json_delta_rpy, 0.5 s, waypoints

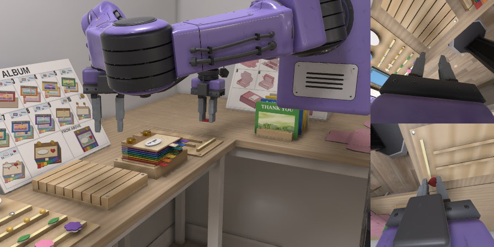R 413 -280 61, 0 0 -100, 100 -10 0, 22. L 471 203 152, 0 0 -100, -89 -46 0, 36. Base. Camera -8 974 400, 35 -90 -26, -93 -37 1

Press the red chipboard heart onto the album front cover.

{"right": {"position": {"x": 45.4, "y": 144.2, "z": 17.5}, "rotation": {"roll": -0.1, "pitch": 0.2, "yaw": 0.1}, "grip": 0.00}, "left": {"position": {"x": 0.3, "y": 0.8, "z": -0.2}, "rotation": {"roll": -0.1, "pitch": 0.1, "yaw": 0.3}}, "base": {"forward": 0.0, "left": 0.0, "turn_left": 0.1}}
